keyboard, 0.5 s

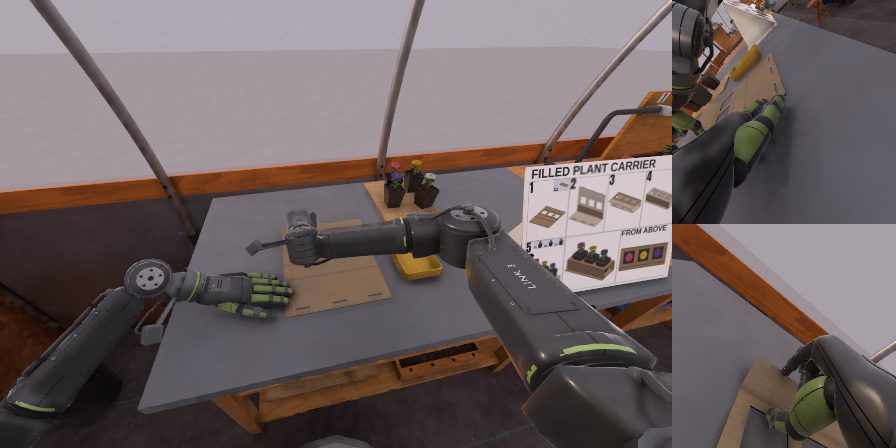R -113 458 506, -9 90 43, -17 -44 88, 26, tips 14 20 124, 15 78 126, 6 44 66, -10 42 59, -21 40 53. L -201 516 293, 17 98 9, -96 19 -22, 30, tips 55 -104 74, 27 -143 97, 4 -154 101, -18 -144 99, -40 -121 88. Base. Camera 1284, 0 64 77, 100 0 0

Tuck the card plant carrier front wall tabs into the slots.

R> d3 r2 s3 i8 j1 x16 thumb 1 5 -2 index 1 -4 -2 middle 0 1 -1 little 0 1 -1 L> x15 index 1 -1 0 middle 0 1 0 ring 0 -1 -2
